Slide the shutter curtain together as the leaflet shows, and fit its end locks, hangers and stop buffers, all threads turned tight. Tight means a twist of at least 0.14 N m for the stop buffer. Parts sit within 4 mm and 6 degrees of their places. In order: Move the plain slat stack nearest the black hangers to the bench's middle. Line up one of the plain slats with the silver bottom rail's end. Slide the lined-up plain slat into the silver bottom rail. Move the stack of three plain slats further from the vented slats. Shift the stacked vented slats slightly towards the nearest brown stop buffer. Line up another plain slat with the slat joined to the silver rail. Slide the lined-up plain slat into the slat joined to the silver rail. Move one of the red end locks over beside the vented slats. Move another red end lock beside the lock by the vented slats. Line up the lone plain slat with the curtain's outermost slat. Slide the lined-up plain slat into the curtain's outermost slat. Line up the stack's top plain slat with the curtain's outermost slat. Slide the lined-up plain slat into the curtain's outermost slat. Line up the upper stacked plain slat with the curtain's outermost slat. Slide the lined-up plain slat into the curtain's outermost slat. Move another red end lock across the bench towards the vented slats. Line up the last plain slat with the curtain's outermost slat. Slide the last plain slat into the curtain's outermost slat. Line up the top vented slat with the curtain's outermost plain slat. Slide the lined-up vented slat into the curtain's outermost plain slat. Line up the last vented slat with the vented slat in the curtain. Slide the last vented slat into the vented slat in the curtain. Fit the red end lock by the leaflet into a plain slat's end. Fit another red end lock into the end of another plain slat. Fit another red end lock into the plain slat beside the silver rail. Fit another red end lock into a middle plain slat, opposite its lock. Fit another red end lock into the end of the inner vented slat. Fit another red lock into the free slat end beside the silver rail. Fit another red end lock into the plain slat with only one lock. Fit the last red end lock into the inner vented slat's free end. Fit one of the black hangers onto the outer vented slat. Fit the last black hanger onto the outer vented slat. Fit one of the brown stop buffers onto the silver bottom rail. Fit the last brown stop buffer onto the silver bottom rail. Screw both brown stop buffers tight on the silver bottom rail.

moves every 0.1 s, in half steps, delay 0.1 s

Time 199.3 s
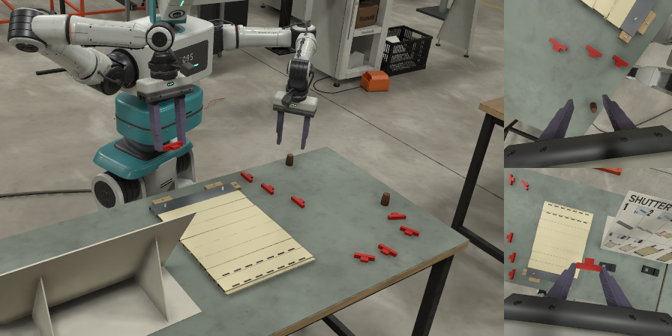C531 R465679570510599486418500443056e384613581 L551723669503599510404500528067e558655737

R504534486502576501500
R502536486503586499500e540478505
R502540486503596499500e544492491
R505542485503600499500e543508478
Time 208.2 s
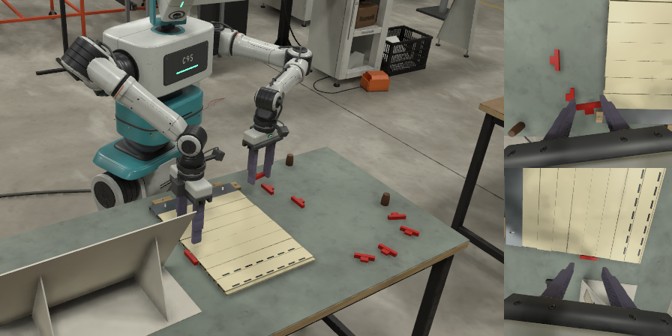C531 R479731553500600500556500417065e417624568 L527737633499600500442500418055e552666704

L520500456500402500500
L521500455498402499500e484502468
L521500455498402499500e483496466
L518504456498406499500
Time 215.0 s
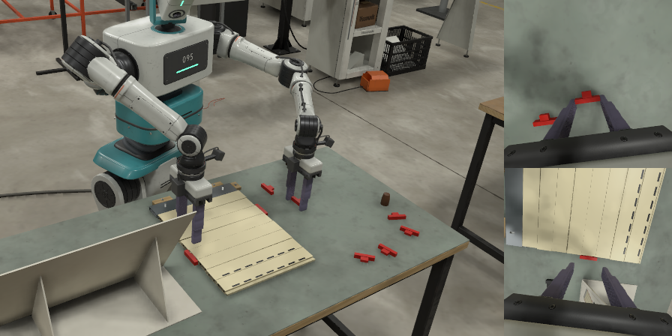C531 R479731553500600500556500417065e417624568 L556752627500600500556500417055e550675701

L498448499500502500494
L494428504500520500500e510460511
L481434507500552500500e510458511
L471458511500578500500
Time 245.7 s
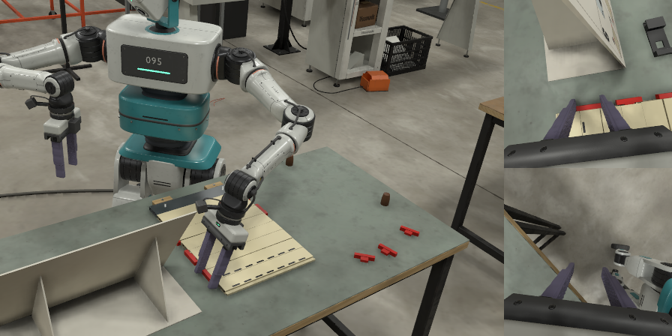C531 R385730620500600500521500598065e322674659 L492751534474595483444500583055e547675609

L500502500500500500510
L500502500500500500509
hold
hold
hold
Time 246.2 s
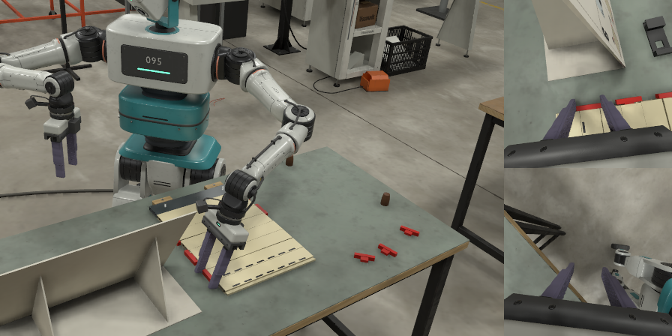C531 R385731620500600500521500598065e322674659 L492751534474595483444500583064e547675609

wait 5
L499498499
L499490499
L501474499
L507448502500494500500
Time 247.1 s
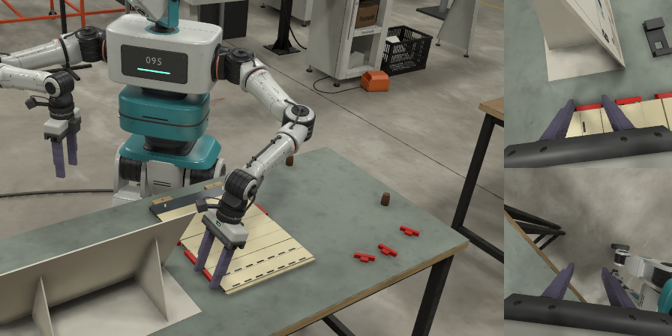C531 R385731620500600500521500598065e322674659 L492749534474595483444500583064e547674609

L521432506501484499500
L559444515503456497500e542462524
L599466527506428495500
L620486536507414496500
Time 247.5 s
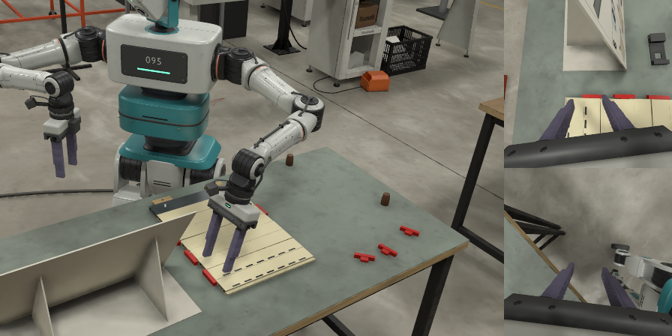C531 R385731620500600500521500598065e322673659 L504737537483596478421500561064e556667615

L625498539507408496500
L626502540510406496500
L625502542510406499500
L625502542510406502500
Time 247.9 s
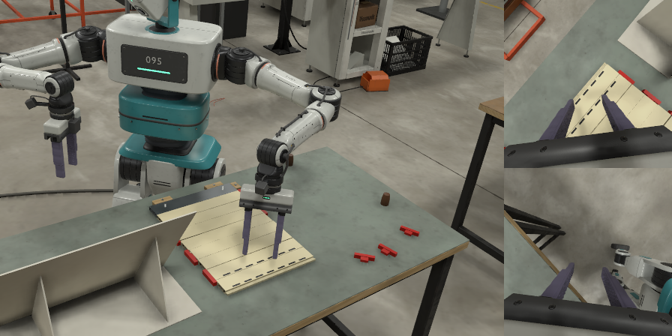C531 R385731620500600500521500598065e322673659 L532737546501597478400500495064e567665627

L625502542510406502500
L623500543511406504500e522488531
L620500546510406505500
L619500544505406506500
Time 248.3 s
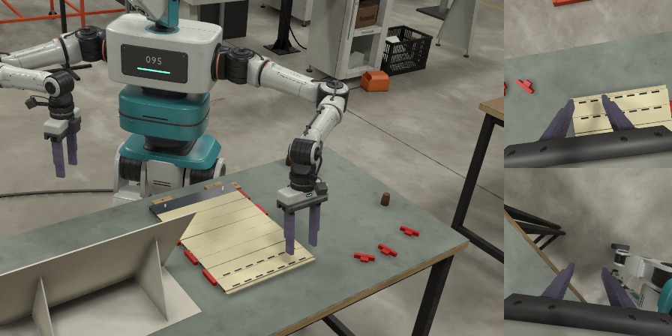C531 R385730620500600500521500598065e322673659 L559737555510599489428500431064e573664635

L619502544505406506500
L619500544504406507500
L617500541502406509500
L617500541501408507500
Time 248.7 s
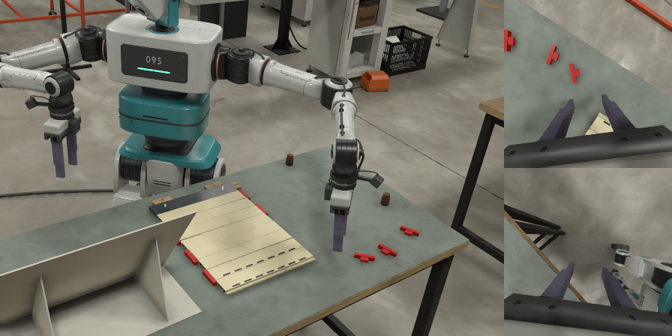C531 R385731620500600500521500598065e322673659 L582737564509600498483499401064e575664639

L618500540501408507500
L615500540498408507500
L607504536497414505500
L585514526496434504500
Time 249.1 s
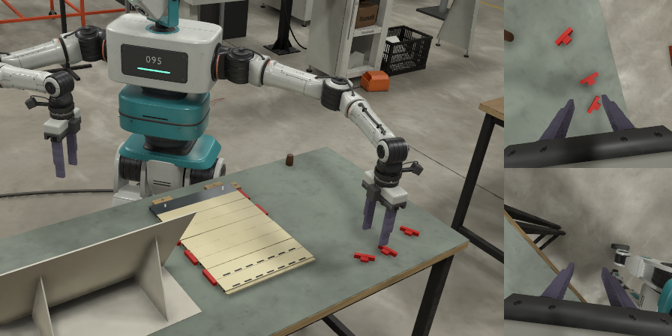C531 R385731620500600500521500598065e322673659 L607737573501600502551501414064e576664640

L554522516496458501500
L528516507499480499500
L510506502500494497500
hold
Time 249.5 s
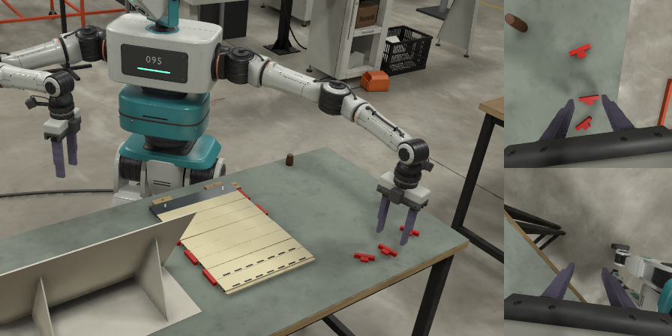C531 R385731620500600500521500598065e322673659 L617741576500600500573500432064e574666637

hold
L501526499500500500517
L504550499
L503554497500502500500
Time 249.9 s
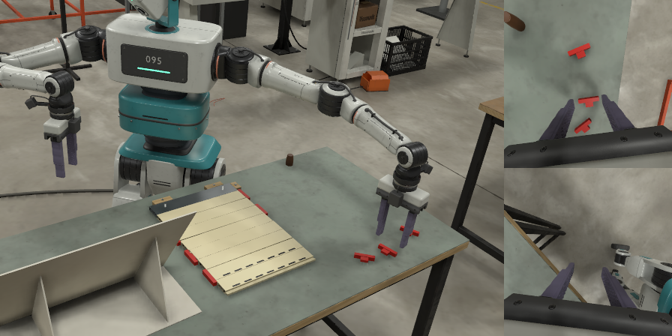C531 R385731620500600500521500598065e322673659 L618746576500600500573500432072e573668635

L501544499
L500526500
hold
hold
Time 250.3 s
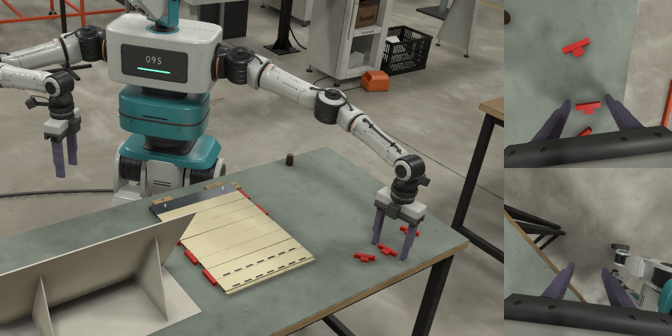C531 R385731620500600500521500598065e322673659 L618752576500600500572500431081e571671633

hold
hold
hold
L500500500500500500469
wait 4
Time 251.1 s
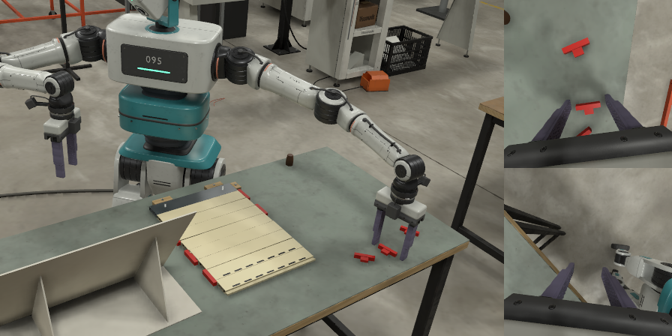C531 R385731620500600500521500598065e322673659 L618752576500600500572500431058e571671633

hold
L500480500e505482509
L497442500500502500494
L480430502500512500500
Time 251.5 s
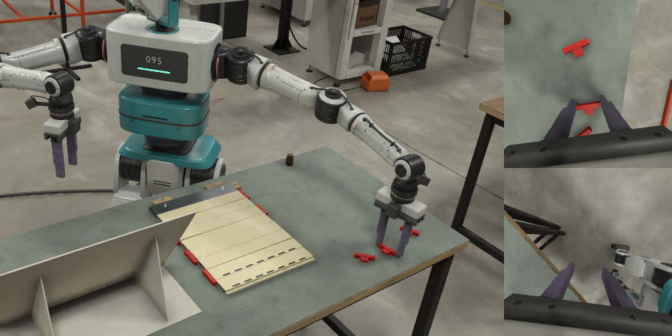C531 R385730620500600500521500598065e322673659 L618749576500600500572500431056e573667635

L450446504500528500500
L429464507500538500500
L409478509501552501500
L385490509501566501500
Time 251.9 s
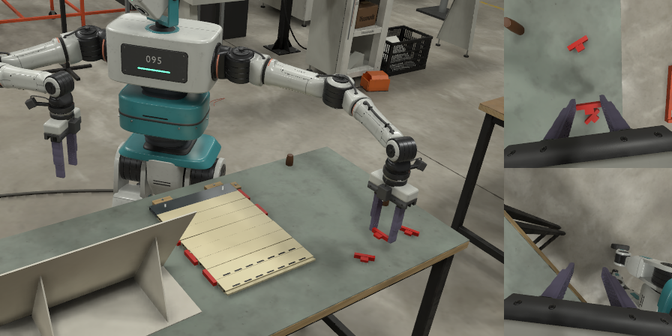C531 R385731620500600500521500598065e322673659 L606738577501600499555499416055e579662648

L366498509501574501500
L362500510503578503500
L365502510503578503500
L365502510501578504500
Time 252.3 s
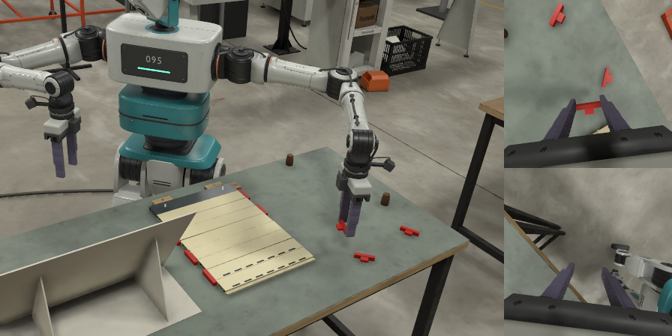C531 R385731620500600500521500598065e322673659 L578737579501600499502499400055e581661654

L363502509501578504500
L362502510501578501500
L362502510501578501500
L365500510501578501500e482508446
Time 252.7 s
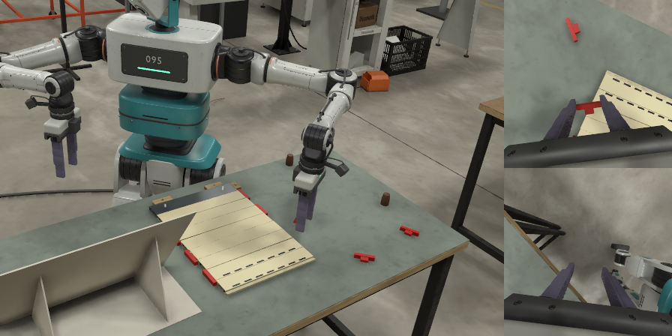C531 R385731620500600500521500598065e322673659 L548737581501600499446500416055e579663648

L366500509501578501500e473506436
L366500509501576501500e466504429
L365500510501576501500e456510424
L366500509501576501500e448512420
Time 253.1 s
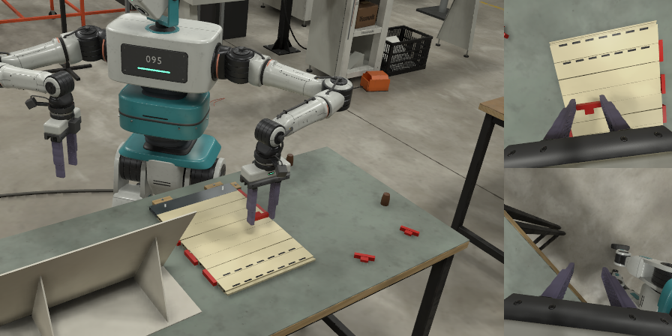C531 R385731620500600500521500598065e322673659 L519737583500600500408500460055e572664633

L368502510501576501500
L366500509499576501500
L365500510499576501500
L365500510501576501500
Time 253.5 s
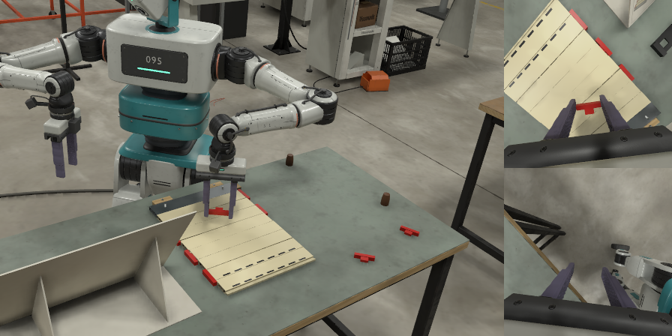C531 R385731620500600500521500598065e322673659 L493737585500600500401500510055e560667619

L366498509501576501500e397500431
L366498509499576501500
L382512508499568501500
L407532507500554503500
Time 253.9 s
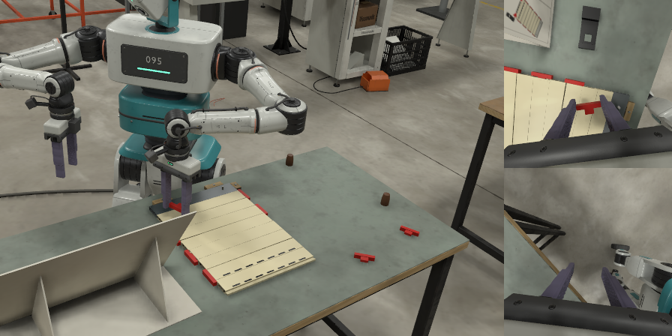C531 R385731620500600500521500598065e322673659 L464737587501600500423500564055e537668603

L442546504500534503500
L474552501499514501500
L494550500
L500544500
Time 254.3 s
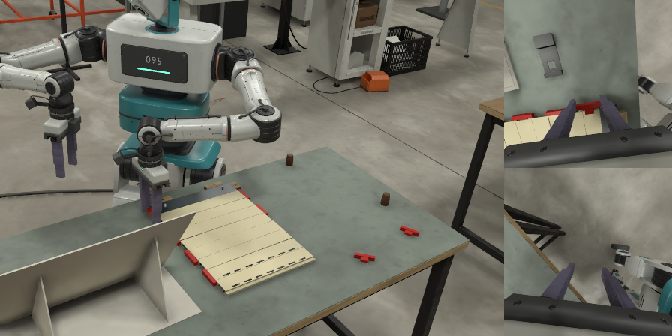C531 R385731620500600500521500598065e322673659 L450747588501600500444500583055e523674600

L501532501
L500514500
hold
hold
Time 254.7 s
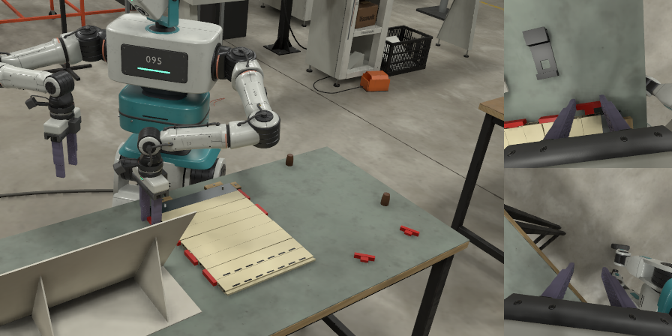C531 R385730620500600500521500598065e322673659 L450752588500600500444500583055e523676600

L503502500
L504502502
L508502503
L512500508
L519500512
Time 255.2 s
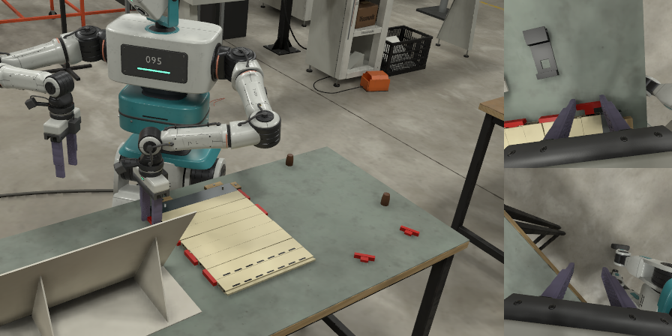C531 R385731620500600500521500598065e322673659 L451752589500600500443500582055e525676600

L520502514
L514500509
hold
hold
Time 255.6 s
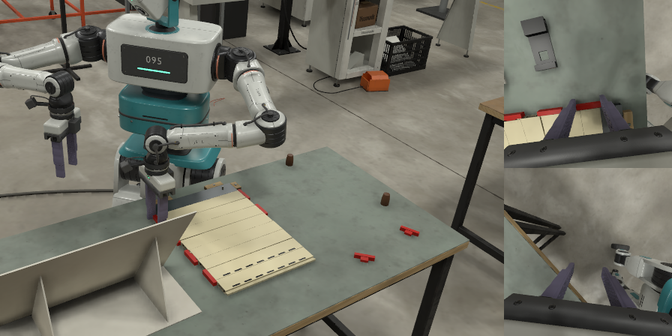C531 R385731620500600500521500598065e322673659 L454752591500600500443500582055e528676601

L501500501500500500510
L501500501500500500509
hold
hold
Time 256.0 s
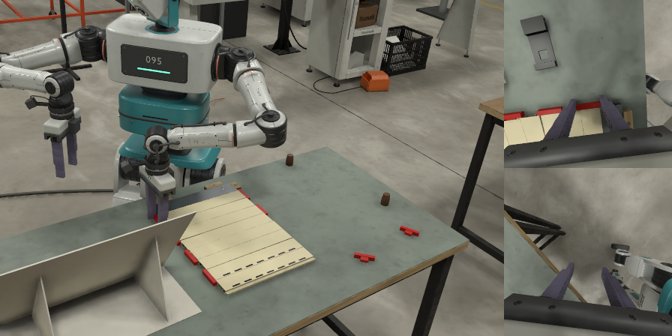C531 R385731620500600500521500598065e322673659 L454752591500600500443500582061e528676601

hold
hold
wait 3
L499490499
L501474499e503480497
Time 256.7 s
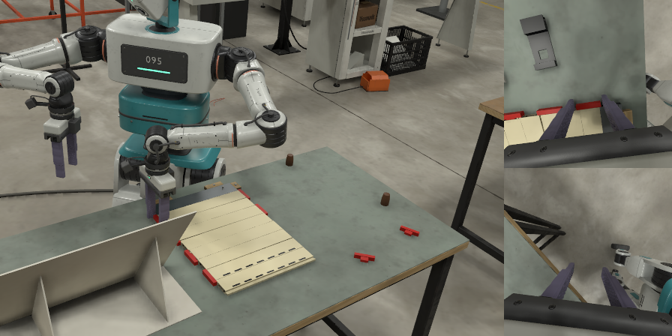C531 R385731620500600500521500598065e322673659 L454751591500600500443500582064e528676601

L506448498
L519430497500498500500
L559442491500492500500
L597464483500484500500
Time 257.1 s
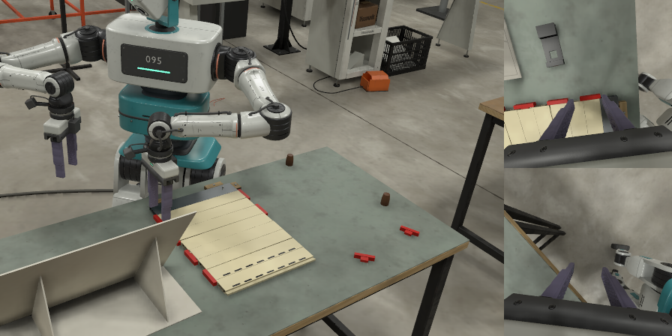C531 R385731620500600500521500598065e322673659 L460739590500600499441500581064e534669602

L622484480503482500500
L626496479501482499500e600484559
L627502481501480499500
L626500479500480500500
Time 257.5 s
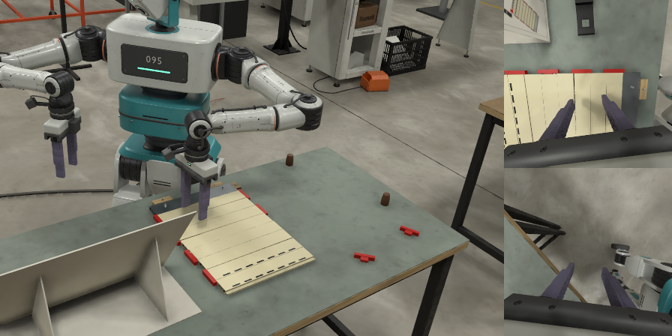C531 R385731620500600500521500598065e322673659 L487737585499600500430499572064e556666615

L627500481500480500500
L627502481500480497500
L626502479500480497500
L627500478499480499500
